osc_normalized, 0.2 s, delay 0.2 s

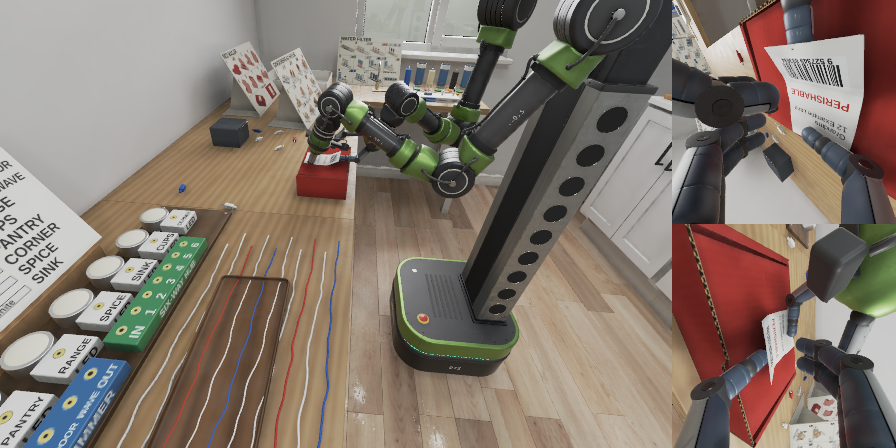R 536 4 108, 89 0 -45, 45 0 89, 30, tips 0 -26 147, 12 21 147, -12 21 146. L 611 -9 105, 21 -78 -59, 28 62 -73, 39, tips 0 28 145, 12 -28 147, -12 -28 146. Base. Camera 493 890 506, 4 -79 -62, -100 -8 4

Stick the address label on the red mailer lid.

[-0.024, 0.002, 0.007, 0.000, 0.000, 0.000, 0.79, 0.000, 0.000, 0.000, 0.000, 0.000, 0.000, 0.000, 0.000, 0.000, 0.000, 0.000, 0.000, 0.000, 0.000, 0.000, -0.10, 0.000, 0.000, 0.000, 0.000, 0.000, 0.000, 0.000, 0.000, 0.000, 0.000, 0.000, 0.000]
